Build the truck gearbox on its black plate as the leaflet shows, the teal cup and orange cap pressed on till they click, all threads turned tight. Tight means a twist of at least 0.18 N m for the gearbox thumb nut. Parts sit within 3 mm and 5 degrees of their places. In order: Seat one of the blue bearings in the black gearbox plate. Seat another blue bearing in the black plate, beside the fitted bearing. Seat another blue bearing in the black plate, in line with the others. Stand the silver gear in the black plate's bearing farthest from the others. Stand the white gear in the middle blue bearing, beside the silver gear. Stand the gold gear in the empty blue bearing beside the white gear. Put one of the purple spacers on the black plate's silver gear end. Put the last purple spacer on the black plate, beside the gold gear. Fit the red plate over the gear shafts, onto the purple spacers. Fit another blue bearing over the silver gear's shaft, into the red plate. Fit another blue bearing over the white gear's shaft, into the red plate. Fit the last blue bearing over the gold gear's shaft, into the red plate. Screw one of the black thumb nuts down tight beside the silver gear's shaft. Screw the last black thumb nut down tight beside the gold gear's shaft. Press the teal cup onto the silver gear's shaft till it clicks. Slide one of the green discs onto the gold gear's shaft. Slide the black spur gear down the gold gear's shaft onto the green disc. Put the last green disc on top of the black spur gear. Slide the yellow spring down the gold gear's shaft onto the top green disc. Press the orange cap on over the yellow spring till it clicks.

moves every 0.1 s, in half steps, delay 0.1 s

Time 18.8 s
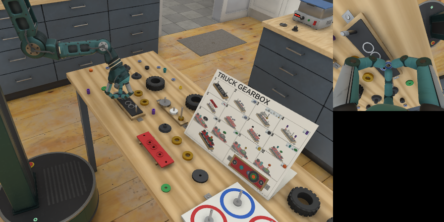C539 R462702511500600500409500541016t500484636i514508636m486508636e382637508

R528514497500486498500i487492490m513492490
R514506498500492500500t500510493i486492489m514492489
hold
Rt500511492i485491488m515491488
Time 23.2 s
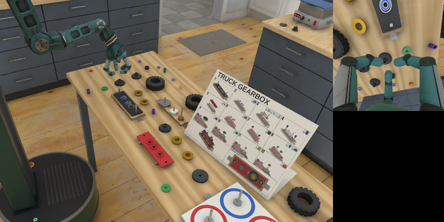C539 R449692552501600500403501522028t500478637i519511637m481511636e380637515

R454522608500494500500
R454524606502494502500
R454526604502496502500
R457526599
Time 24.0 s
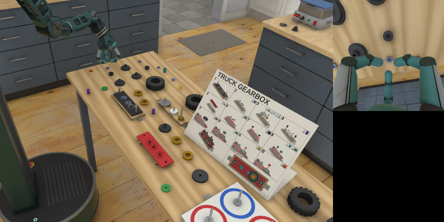C539 R431702593500600499401501516028t500478637i519511637m481511636e385629539

hold
hold
hold
hold
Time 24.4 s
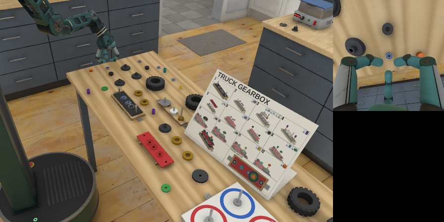C539 R430702595500600500401500516028t500478637i519511637m481511636e385629540

R500508500
R500518500
R498534498
R498544498502500500500
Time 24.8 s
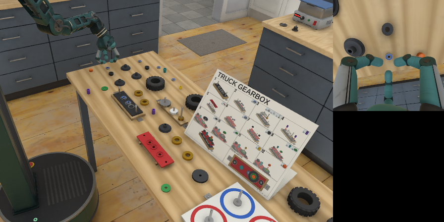C539 R430704595500600500401500516028t500478637i519511637m481511636e385629540

R498544498
R500536498
R500526500
R500516500
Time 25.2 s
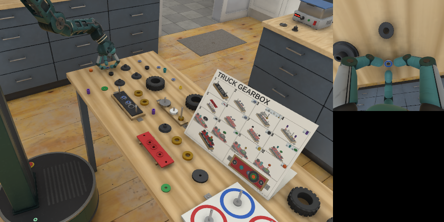C539 R430712594500600500401500516028t500478637i519511637m481511636e387627543

R500506500
hold
hold
R500500500t500505500i496498500m504498500
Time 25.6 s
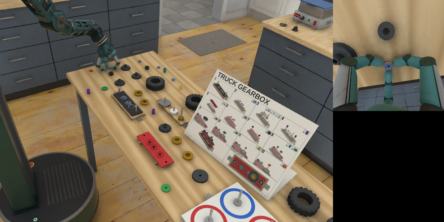C539 R430714594500600500401500516028t500478636i519511636m481511636e387626544

R500496500
Ri496498500m504498500
R500494500t500504500i496498500m504498500
Ri496498500m504498500
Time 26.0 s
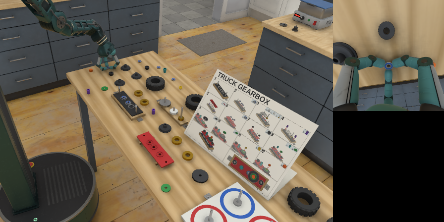C539 R430714594500600500401500516019t500483636i515509636m484509636e387627543

Rt500499500i499500500m501500500
Rt500501498i496498497m504498497
hold
Rt500504498i495497497m505497497
R500496500i494497497m506497497
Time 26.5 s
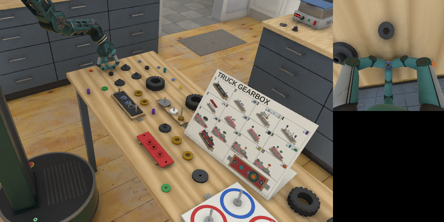C539 R430713594500600500401500516016t500483636i514508636m486508636e387627543

R500486500t500505498i494496496m506496496
R498472498500498500500t500505497i493496495m507496495
R488456496500494500500t500506497i492495495m508495495
R472446491500490500500t500506496i491495494m509495494
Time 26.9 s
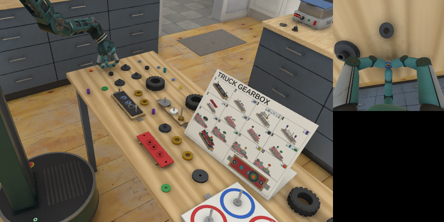C539 R430709594500600500401500515016t500484636i514508636m486508636e386628541

R447442484500482500500
R425444477500474500500t500507495i490494493m510494493
R411446473498468500500
R407448473498464500500t500508495i489494492m511494492
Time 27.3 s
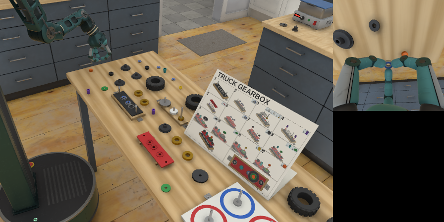C539 R418697591501600501400501501016t500484636i514508637m486508637e378634530

R405452473500462502500t500509494i488493491m512493491
R407458473500460502500
R411464473500460502500t500510493i487492490m513492490
R415470475498460502500
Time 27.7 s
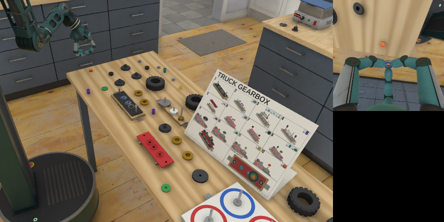C539 R397687584501600501404501471016t500484637i514508637m486508637e370637514

R421474477498462502500t500511493i486492489m514492489
R429478479500466502500t500511492i485491488m515491488
R447486484500474502500
R466492489500482502500t500512491i484491487m516491487
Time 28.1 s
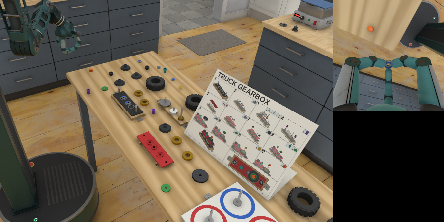C539 R383683580500600500413501450016t500484637i514508637m486508636e369638507

R484496495
Rt500513491i483490486m517490486
R500500502500500500500t500514490i482490485m518490485
hold
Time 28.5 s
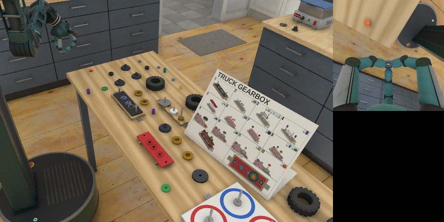C539 R380682579500600500416500445016t500484637i514508637m486508636e369638505

R500500500t500515489i481489484m519489484
B500500496
Rt500516488i480489482m520489482 B500500488
B500500478
B500500468
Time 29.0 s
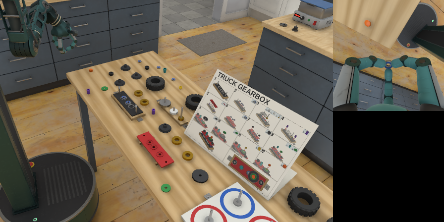C539 R382682579500600500415500447016t500484637i514508637m486508636e369638504

B500500460
R502500498 B500500452
B500500445
B500500438
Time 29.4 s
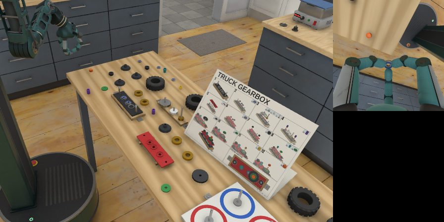C539 R390682575500600500410500456016t500484637i514508637m486508636e369638503

B500500432
B500500426
B500500421
B500500418
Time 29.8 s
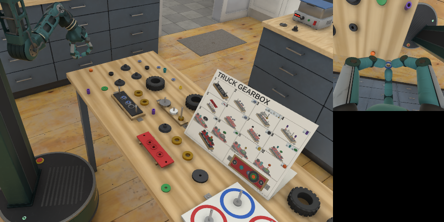C539 R406682564500600500403500476016t500484637i514508637m486508636e370638498

R502500499 B500500416
B500500414
B500500413
B500500413
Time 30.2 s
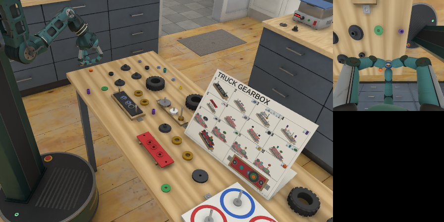C539 R419682551500600500400500497016t500484637i514508637m486508636e370638494

B500500414
B500500416
B500500419
B500500424
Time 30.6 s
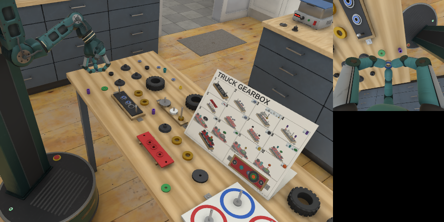C539 R430682533500600500402500522016t500484637i514508637m486508636e369638489

B500500429
B500500435
B500500441
R499500502 B500500448
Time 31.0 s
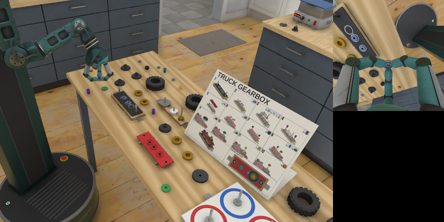C539 R436682516500600500409500542016t500484637i514508637m486508636e367638486

B500500456
B500500465
B500500474
B500500483
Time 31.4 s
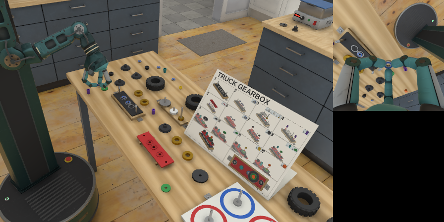C539 R437682504500600500415500553016t500484637i514508637m486508636e365638484

R501500503 B500500492
B503500498
B508500501
B516500501
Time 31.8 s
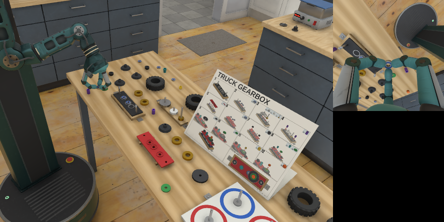C539 R438682502500600500417500556016t500484637i514508637m486508636e365638483

R502500496 B524500500
B531500499
B538500499
B544500499
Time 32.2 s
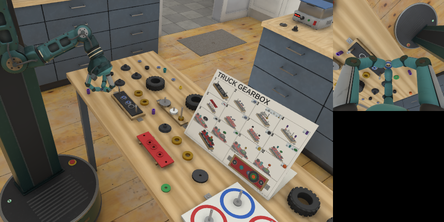C539 R444682496501600500417500556016t500484637i514508637m486508636e371638477

B550500499
B555500499
B561500499
B565500499
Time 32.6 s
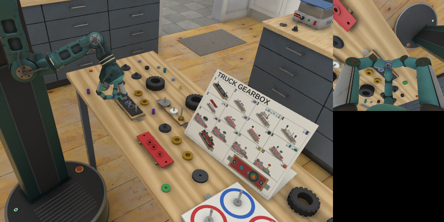C539 R458682482500600500417500556016t500484637i514508637m486508636e386638464

B569500499
B572500499
B574500499
B575500499
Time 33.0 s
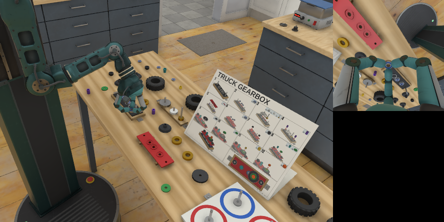C539 R479682462500600500417500556016t500484637i514508637m486508636e406638444

B576500499
B577500499
B576500499
B575500499
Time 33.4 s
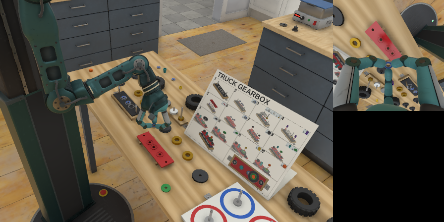C539 R502682441500600500417500556016t500484637i514508637m486508636e429638423

B572500499
B570500499
B565500499
B562500499
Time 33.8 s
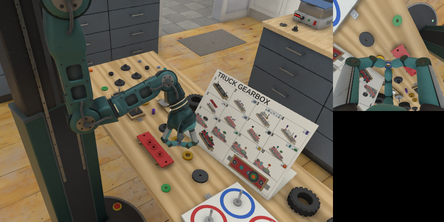C539 R526682417500600500418500557016t500484637i514508637m486508636e455638397

Rt500516487i479489483m521489483 B557500499
B552500499
B545500499
B539500499
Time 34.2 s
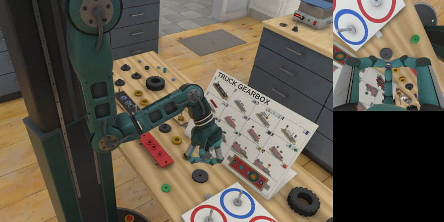C539 R541682403500600500418500557016t500484637i514508637m486508637e468638385

B532500499
B525500499
B517500500
B510500500
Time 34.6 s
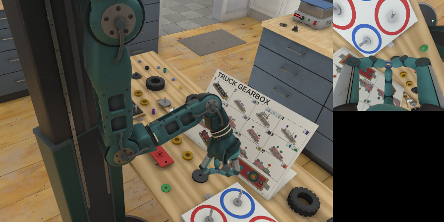C539 R552682392500600500418500557016t500484637i514508637m486508637e479638375

B504500502
B501500507
B499500516
B500500526
